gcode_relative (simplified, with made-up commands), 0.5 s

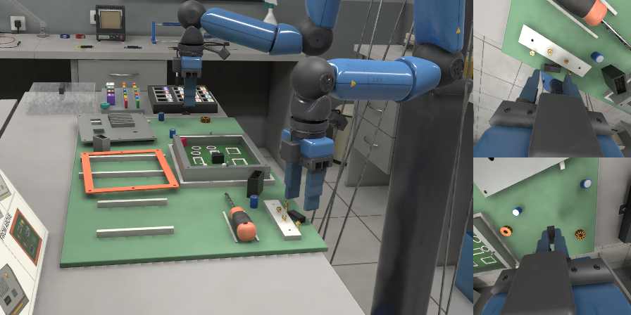R 430 -275 951, 1 0 -100, -7 -100 0, 13. L 295 296 913, 0 0 -100, 33 -94 0, 48. Base. Camera 637 1238 1342, -21 -92 -34, -98 20 5

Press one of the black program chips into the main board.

T1 G91 G1 X-14.8 Y130.0 Z2.4 A0.0 B0.1 C48.1 S0.0
